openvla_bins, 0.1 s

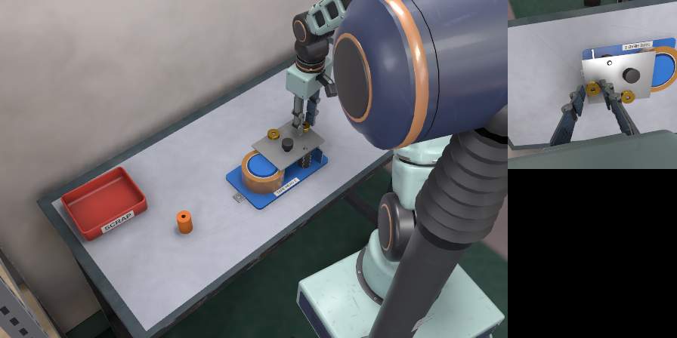R 125 -115 1270, 1 63 77, -66 58 -47, 37. Base. Camera 997, 0 -64 -77

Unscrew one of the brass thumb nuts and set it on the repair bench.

129 128 128 128 157 163 68 128 128 128
